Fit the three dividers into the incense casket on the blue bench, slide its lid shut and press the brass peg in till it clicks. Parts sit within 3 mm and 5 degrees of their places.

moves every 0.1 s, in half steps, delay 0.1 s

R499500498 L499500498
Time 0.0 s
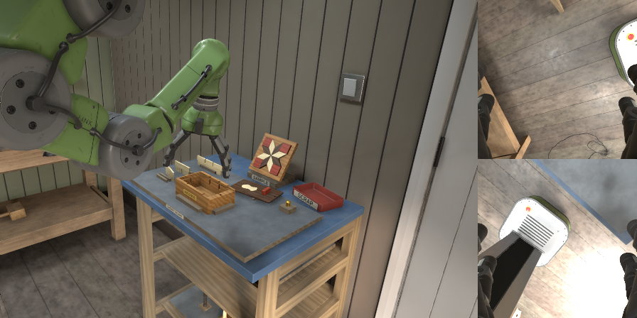C520 R480576445490599513599512491126t518426647i518574647m482574647r482426647e456541372 L361576497511597523534518408126t518574647i518426647m482426647r482574647e387551423

B505503500
B516509500
L501500502 B530517500
B541522500
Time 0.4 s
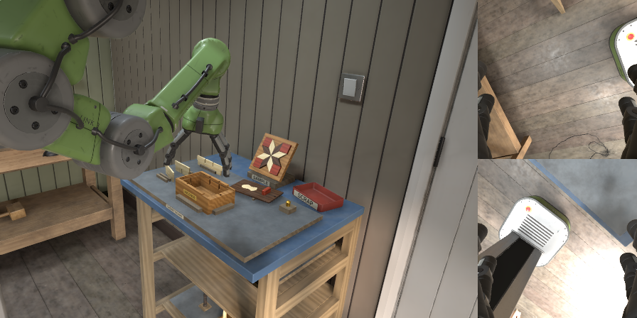C520 R481576447490599514599511491126t518426647i518574647m482574647r482426647e456541374 L361576500512596524534519408126t518574647i518426647m482426647r482574647e388551426

B545524500
B540522500
B528515500
B512506500
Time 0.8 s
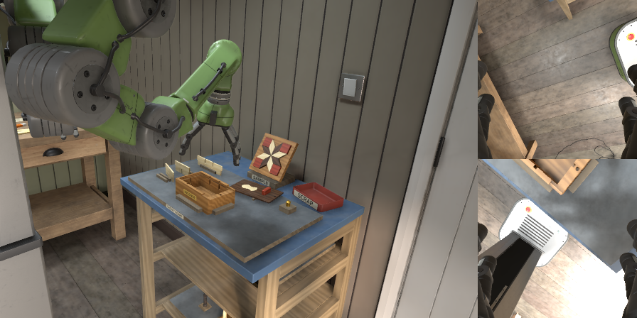C520 R487577470489599512599512491126t518426647i518574647m482574647r482426647e461541393 L368577522511597522534517408126t518574647i518426647m482426647r482574647e392551444

hold
hold
R499496488
hold
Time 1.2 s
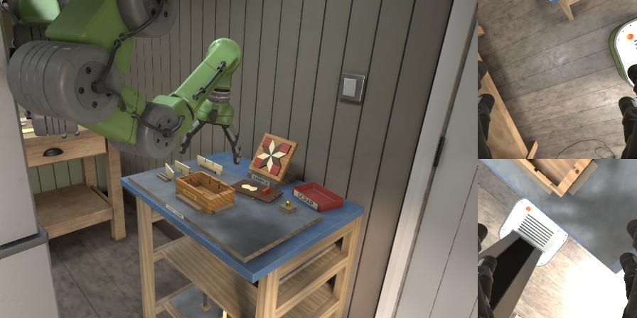C520 R486576467490599513599512491126t518426647i518574647m482574647r482426647e462541395 L367576520512596524534519408126t518574647i518426647m482426647r482574647e394550447

hold
hold
hold
hold
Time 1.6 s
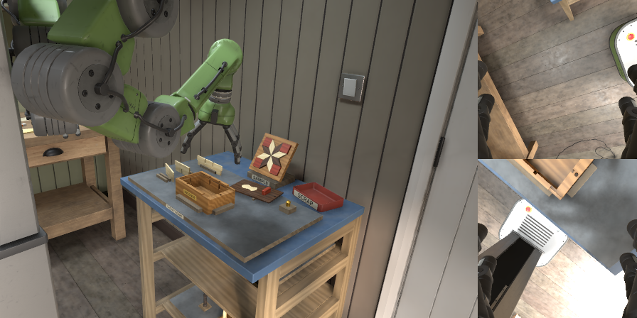C520 R487577470489599512599512491126t518426647i518574647m482574647r482426647e462541396 L368577523511597523534518408126t518574647i518426647m482426647r482574647e393551447

hold
hold
R502504499 L502504499
R501518502e501518502 L501518502e498518501
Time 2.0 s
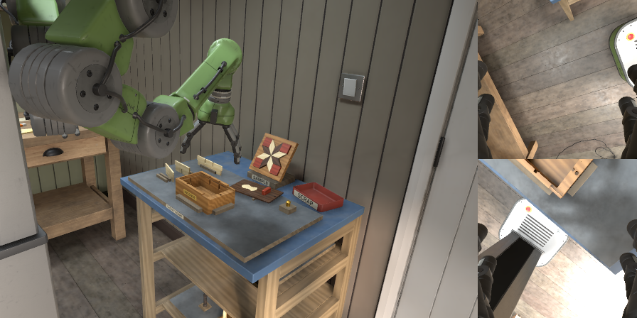C520 R486576469490599513599512491126t518426647i518574647m482574647r482426647e462541396 L367576521511597523534518408126t518574647i518426647m482426647r482574647e393551447

R500536503e500534500 L500536503e500534500
R498550501e499546498 L498548501e500546500
R499554498e500550500 L500554500e500550500
R500548497e500550500 L500548497e500550500
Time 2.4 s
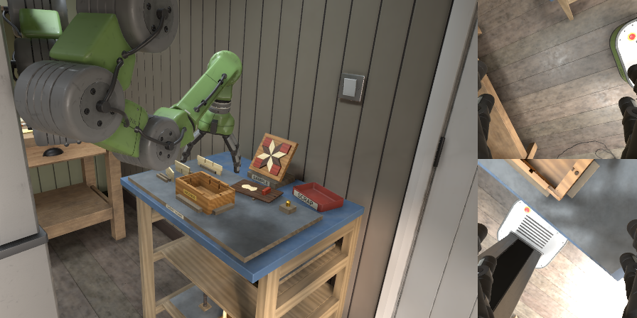C520 R486585470489599513599512491126t518426647i518574647m482574647r482426647e462547396 L367584522511597523534518408126t518574647i518426647m482426647r482574647e393557447

R500544497e500546500 L500544497e500548500
R500544497e500546500 L499544498e500546500
R499542498e500544500 L499542498e500544500
R500530500e501538504 L499530498e500536503
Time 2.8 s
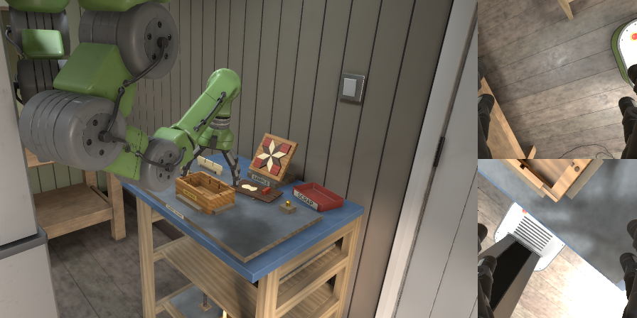C520 R487594469490599513599512491126t518426647i518574647m482574647r482426647e462557396 L367594522511597523534518408126t518574647i518426647m482426647r482574647e393567447

Re501518502
Re500504500 Le500506503
L499500498
hold
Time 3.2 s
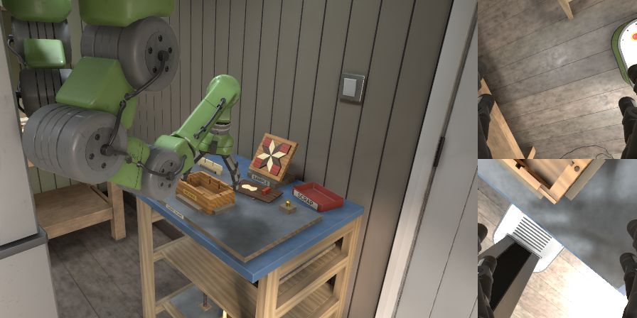C520 R487597470490599513599512491126t518426647i518574647m482574647r482426647e462562396 L367597522511597523534518408126t518574647i518426647m482426647r482574647e393572448

hold
R505502504500510500500t500503500i500498500m500498500r500502500 L513500511498504501500t500497500i500503500m500503500r500497500
R513502508500524500500t500508500i500492500m500492500r500508500 L530502525498510501500t500492500i500509500m500509500r500491500
R521504515497540500500t500512500i500488500m500488500r500512500 L550504543497518502500t500488500i500512500m500512500r500488500
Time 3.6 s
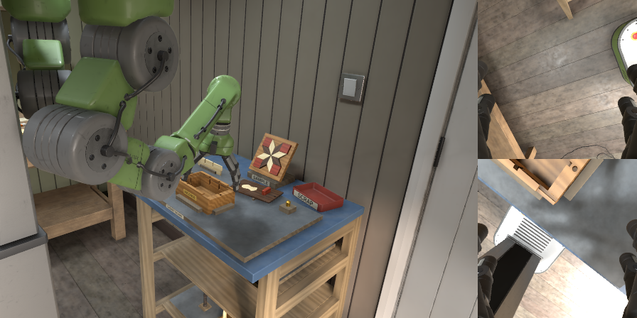C520 R487597470490599513598512487126t518428647i518572647m482572647r482428647e462562396 L369597523511597522532518407126t518572647i518428647m482428647r482572647e393572448

R528504522497552500500t500511500i500489500m500489500r500511500 L564508558497524502500t500489500i500511500m500511500r500489500
R533504525497560500500t500508500i500489500m500489500r500511500 L578508567495530504500t500492500i500511500m500511500r500489500
R536504526497564500500t500506500i500489500m500489500r500511500 L586508568495530504500t500494500i500511500m500511500r500489500
R536504526497566500500t500504500i500489500m500489500r500511500 L591506565497528502500t500495500i500511500m500511500r500489500
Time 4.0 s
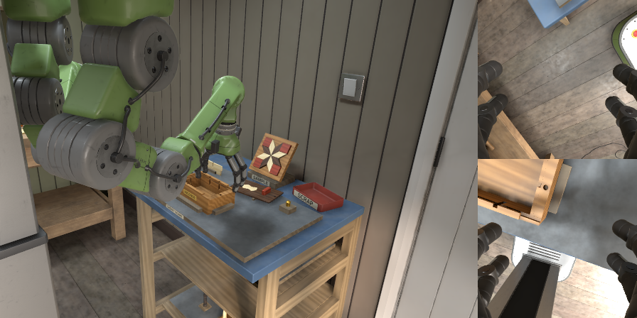C520 R493598475495599514586511451101t518441647i518558647m482558647r482442647e465564401 L383599535512598517515515402101t518559647i518442647m482442647r482558647e388573456

R536504526497566500500t500505500i500489500m500489500r500511500 L594506558497526502500t500495500i500511500m500511500r500489500
R536504523497566500500t500507500i500489500m500489500r500511500 L597506553497524502500t500493500i500511500m500511500r500489500
R536504523499566498500t500508500i500489500m500489500r500511500 L598506547498524501500t500492500i500511500m500511500r500489500
R536504523499566498500t500509500i500489500m500489500r500511500 L603506539498524501500t500491500i500512500m500512500r500488500
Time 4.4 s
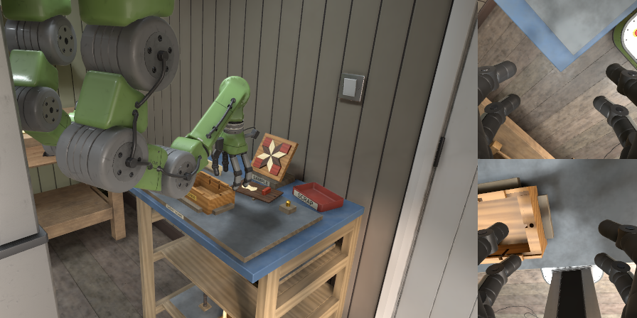C520 R501599480501599512555509417081t518448647i518545647m482545647r482455647e468567408 L403601547512599511497511401081t518552647i518455647m482455647r482545647e388573470

R536504523497566500500t500509500i500488500m500488500r500512500 L607508529497526502500t500491500i500512500m500512500r500488500
R535504521497564500500t500509500i500488500m500488500r500512500 L608508516498530504500t500491500i500505500m500505500r500495500
R534504520498564501500t500508500i500495500m500495500r500505500 L609508508498532504500t500492500i500505500m500505500r500495500
R535504517500566500500t500510500i500495500m500495500r500505500 L611508506498532504500t500489500i500503500m500503500r500497500
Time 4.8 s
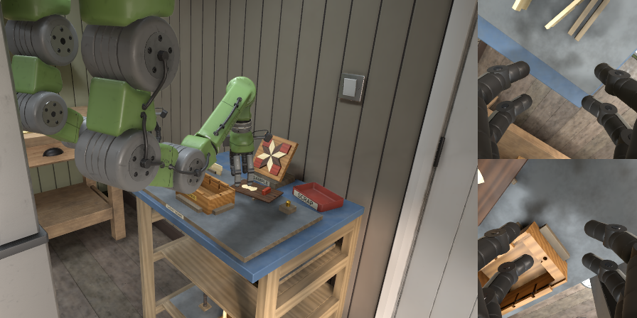C520 R509600485506599508511507401057t518459647i518532647m482532647r482468647e472567416 L424603553510599506477508403059t518541647i518466647m482466647r482534647e394572481

R536504516500566503500t500505499i500498499m500498499r500502499 L611508514498530504500t500496499i500509498m500509498r500491498
R535504517500566503500t500509498i500483496m500483496r500517496 L608510523498530504500t500485496i500526492m500526492r500474492
R536504516500566503500t500502500i500499500m500499500r500501500 L605510533500530503500t500497500i500501500m500501500r500499500
R535506517498564501500t500504500 L604508538501530504500i500494502m500494502r500506502
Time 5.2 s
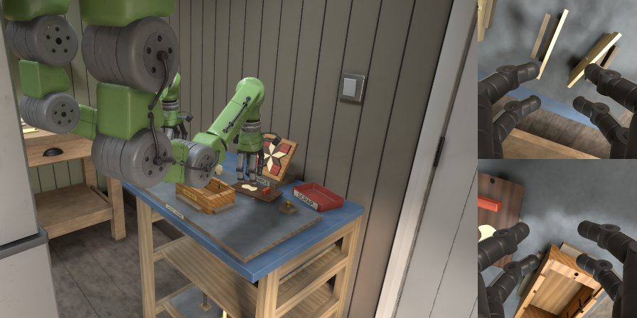C520 R516601489507600504464506407039t518468646i518523645m482523645r482477645e477567423 L447605556507600502456505410032t518529645i518481643m482481643r482519643e405569490

R536504516498566501500t500502501e525488531 L604506538501530504500
R533504515501566502500e525482528 L601506538501530504500i500493501m500493501r500507501
R535502514501566502500e515492514 L594508538501528504500e569432551
R535502514501564502500 L577514531501526504500e556434541
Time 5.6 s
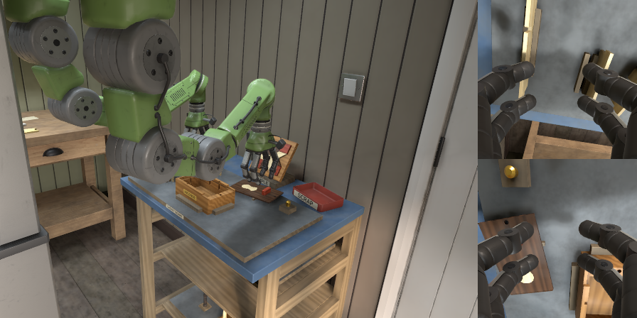C520 R524603493506600500426505433041t518471647i518528647m482528647r482472647e482565429 L468608564502600500438501421045t518531647i518470647m482470647r482530647e420563502

R535502517501564502500 L554518523501520502500
R532506517502566503500 L527526513500514500500
R533500518504566502500 L510516507502510499500
R532502517503566500500 L499512498
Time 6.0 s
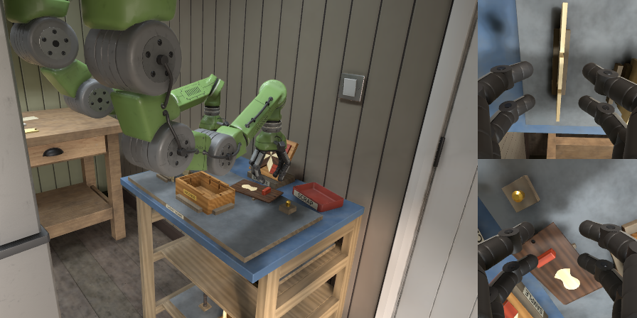C520 R531604497504600498404503474041t518471647i518529647m482529647r482471647e488564435 L478612569500600499428499430046t518531647i518469647m482469647r482531647e429553509

R532502517503566500500
R532502517503566500500
R533502518503566500500
R533504518504564502500
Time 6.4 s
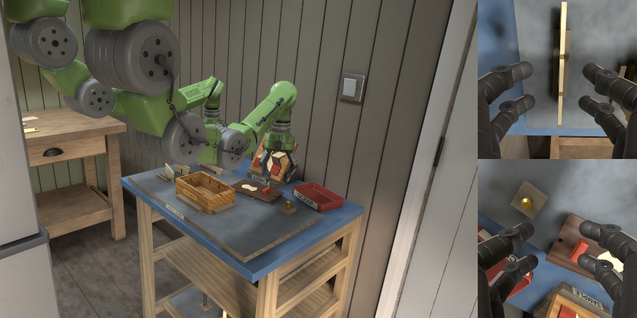C520 R538605501502600498402502520041t518471647i518529647m482529647r482471647e493563440 L478613569500600500427500431046t518531647i518469647m482469647r482531647e429554509

R530504518504562502500
R525502514503552500500
R519500509503542500500
R512498503503528500500 L498498497
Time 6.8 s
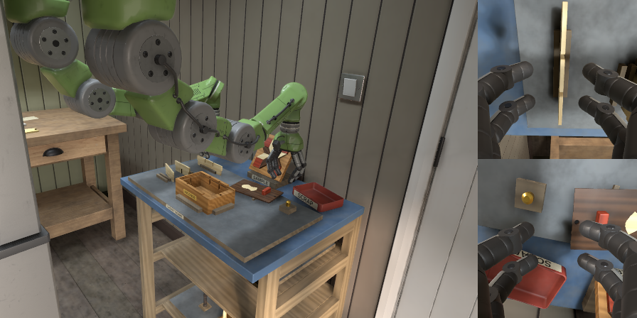C520 R544606505500600499418501557041t518471647i518529647m482529647r482471647e498559444 L478613569500600500427500431046t518531647i518469647m482469647r482531647e429554509

R507498503502518499500
hold
hold
hold
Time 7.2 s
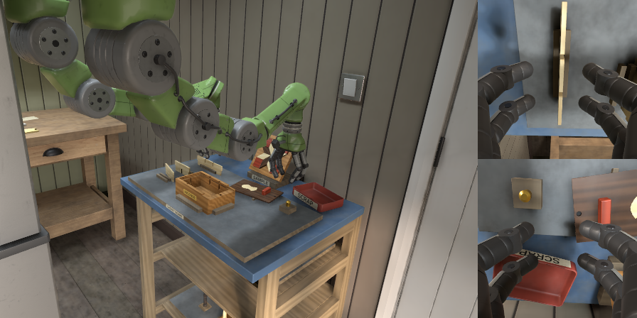C520 R546606506500600500425500566041t518471647i518529647m482529647r482471647e500558445 L478613569500600500427500431046t518531647i518469647m482469647r482531647e429554509

hold
hold
R498496494 L498496497
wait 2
L498498497
hold
L498500497t500497500i500503500m500503500r500497500
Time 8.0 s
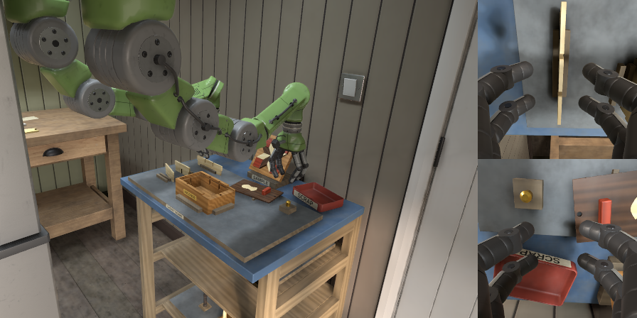C520 R545606505500600500425500566041t518471647i518529647m482529647r482471647e500559444 L478613569500600500427500431046t518531647i518469647m482469647r482531647e429554509

L495510496t500495500i500505500m500505500r500495500
L492522496t500495500
L492532496t500495500i500505500m500505500r500495500
L495536496t500495500i500505500m500505500r500495500
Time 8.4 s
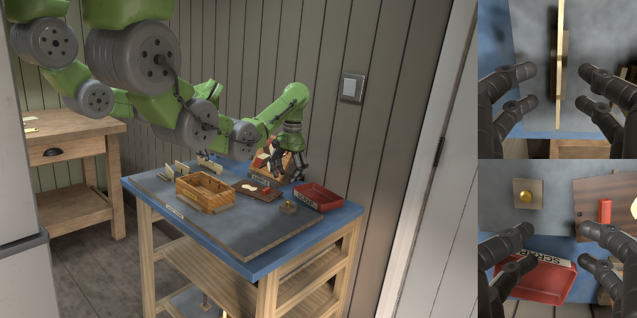C520 R545606505500600500425500566041t518471647i518529647m482529647r482471647e500559444 L477617568500600500427500431035t518525647i518474647m482474647r482526647e428556508

L496530498t500495500i500505500m500505500r500495500
L498518497t500495500i500505500m500505500r500495500
L498508497t500495500i500505500m500505500r500495500
Lt500495500i500505500m500505500r500495500
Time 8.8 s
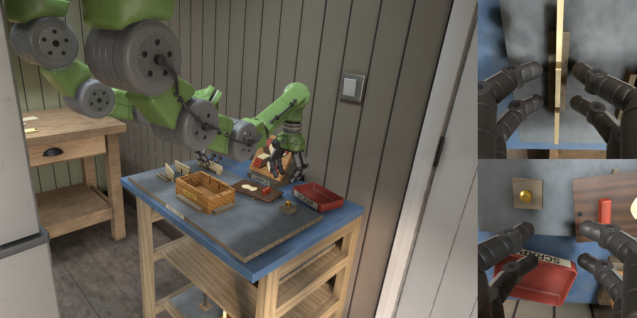C520 R546606505500600500425500566041t518471647i518529647m482529647r482471647e500559444 L477621568500600500427500431025t518520647i518479647m482479647r482521647e428557508

Lt500495500i500505500m500505500r500495500
Lt500495500i500505500m500505500r500495500
L499498498t500495500i500505500m500505500r500495500
Lt500495500i500505500m500505500r500495500
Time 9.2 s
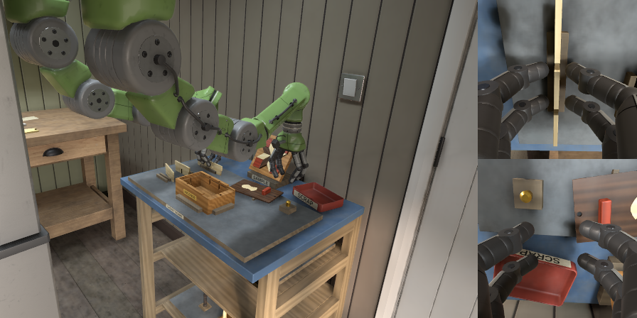C520 R545606505500600500425500566041t518471647i518529647m482529647r482471647e500559444 L477622568500600500427500431013t518514647i518485647m482485647r482515647e428558508

Lt500495500i500505500m500505500r500495500
Lt500495500i500505500m500505500r500495500
Lt500495500i500505500m500505500r500495500
Lt500499500i500505500m500505500r500495500
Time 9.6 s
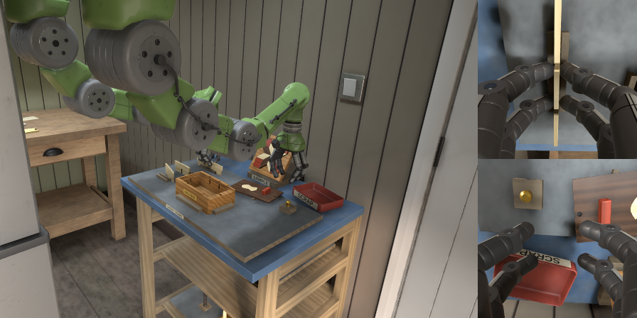C520 R545606505500600500425500566041t518471647i518529647m482529647r482471647e500559444 L477622568500600500427500431003t518509647i518490647m482490647r482510647e428558508

L498496497i500500499m500501500r500497500
L498490497t500492496i500510495m500510495r500491495
L499476498t500485492i500518490m500518490r500482490
L500458497t500481490i500525487m500525486r500476486
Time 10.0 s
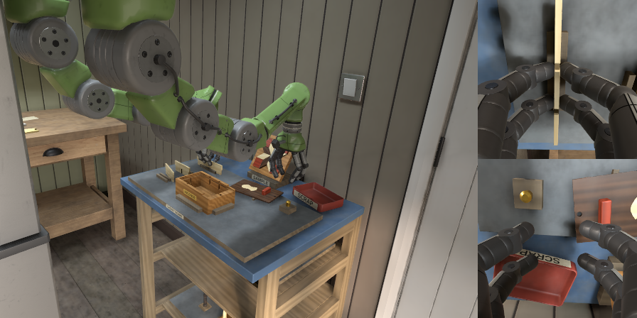C520 R545606505500600500425500566041t518471647i518529647m482529647r482471647e500559444 L477621568500600500427500431001t518508647i518491646m482491647r482508647e428558508

L500432493
L499416481
L500428448
L500456414
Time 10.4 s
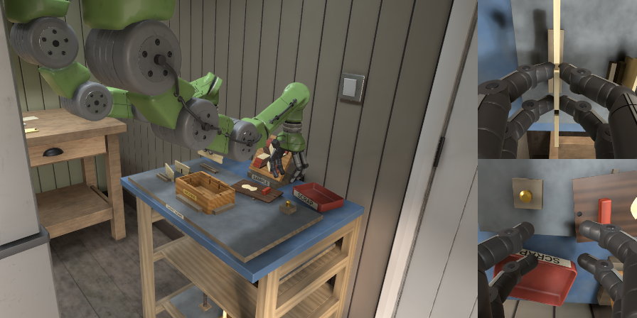C520 R546606505500600500425500566041t518471647i518529647m482529647r482471647e500559444 L477607566501600500427501431000t518506646i518491646m482492646r482507646e428555507

L500482391
L502492383
L501500381
L502500383
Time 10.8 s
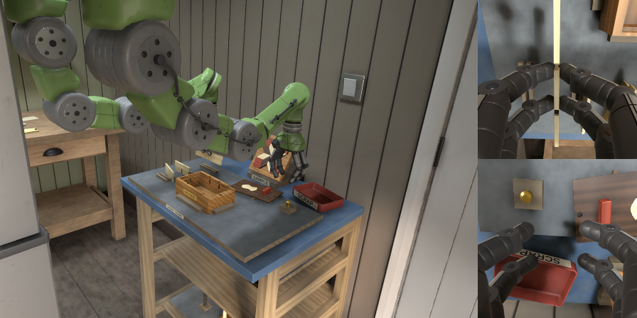C520 R545606505500600500425500566041t518471647i518529647m482529647r482471647e500559444 L477603545501600501427501431000t518506646i518491646m482492646r482507646e424560494

L502502383
Re500498500 L500500384e473506438
Re502498503 L500500384e471496439
L501502388e473494448
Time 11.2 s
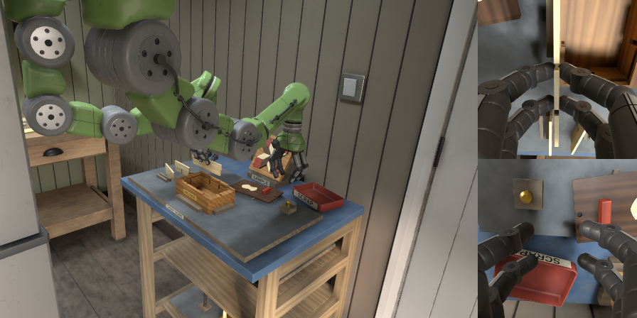C520 R546606505500600500425500566041t518471647i518529647m482529647r482471647e500558444 L478603522501600501427501431000t518506646i518491646m482492646r482507646e418564480

L500512408e479504461
L499522437e485514476
L498526467e493514487
L499522486
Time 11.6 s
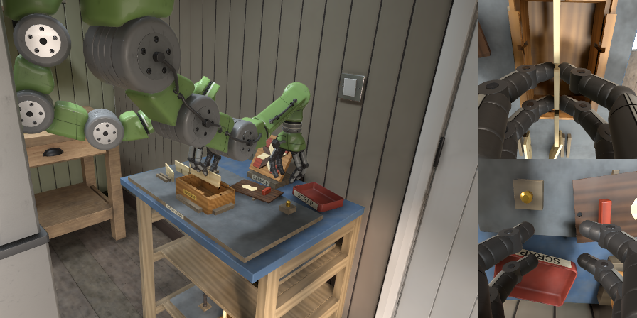C520 R545606505500600500425500566041t518471647i518529647m482529647r482471647e500559445 L478607505500600500427500431000t518506646i518491646m482492646r482507646e412566470

L499512496
hold
hold
hold
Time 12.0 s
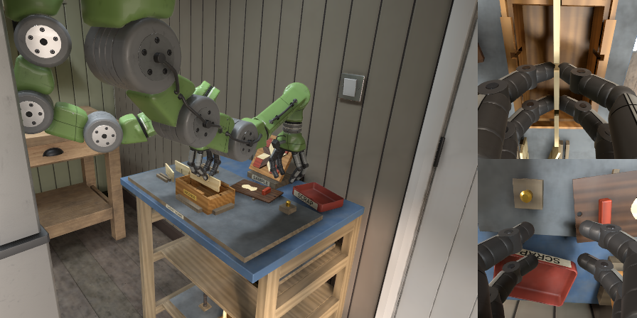C520 R546606505500600500425500566041t518471647i518529647m482529647r482471647e500558445 L478609504500600500427500431000t518506646i518491646m482492646r482507646e412566470

L497500500
L497504500502502499500
L497508500502504499500
L497510500
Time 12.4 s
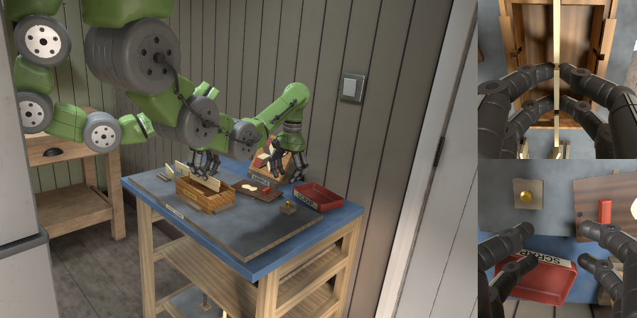C520 R546606505500600500425500566041t518471647i518529647m482529647r482471647e500558445 L478609504501600500427501432000t518506646i518491646m482492646r482507646e411567470

L497510500
L499510498
L499510498
L499508498
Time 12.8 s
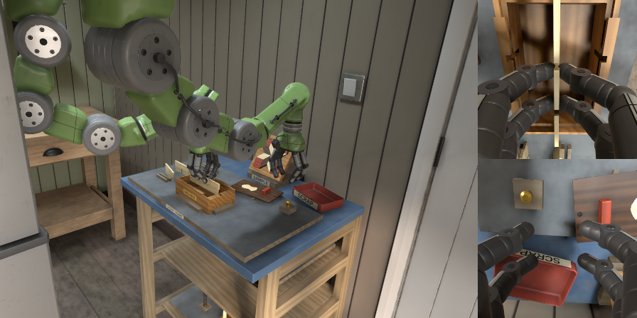C520 R546606505500600500425500566041t518471647i518529647m482529647r482471647e500558445 L478612504500600500426501433000t518506646i518491646m482492646r482507646e411569470

L499508498
L499510498
L499512498
L497510500
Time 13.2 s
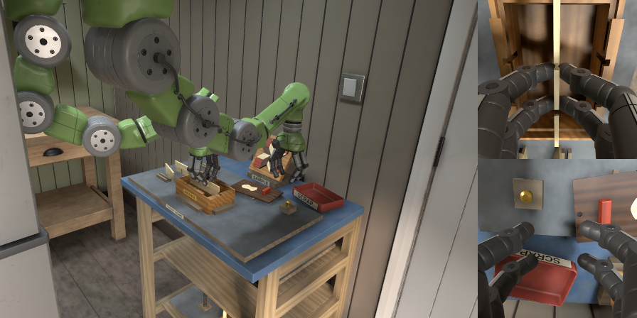C520 R546606505500600500425500566041t518471647i518529647m482529647r482471647e500558445 L478614504501600500426501433000t518506646i518491646m482492646r482507646e411569470

L497510500
L499510498
L499510498
L499510498
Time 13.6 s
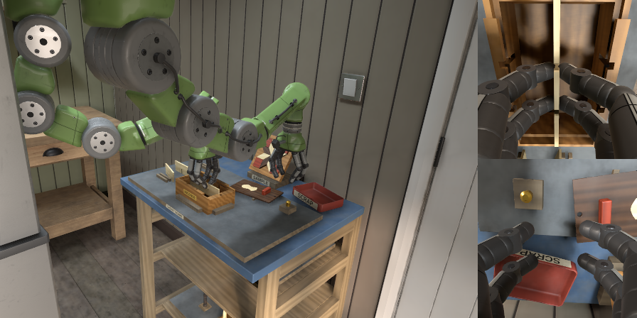C520 R546606505500600500425500566041t518471647i518529647m482529647r482471647e500558444 L478616504501600500426501433000t518506646i518491646m482492646r482507646e410571470

L497510500t500484492
L499510498
L499510498
L499510498
